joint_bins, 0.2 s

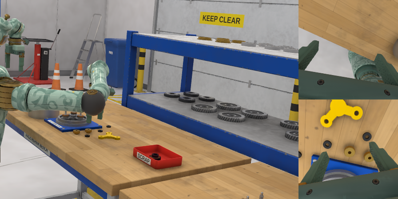R joints 107 64 -74 112 -132 133 75, 486 -315 72, -1 1 -100, -96 -27 0, 80. L joints 147 56 -107 94 164 -135 88, 510 337 198, 0 0 -100, 0 -100 0, 110. Torso joints 176. Base. Camera -782 -1636 537, 76 62 -19, 64 -76 9

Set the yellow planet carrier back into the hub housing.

113 145 134 121 124 118 157 185 128 128 128 128 128 128 128 255 128 128 128 128
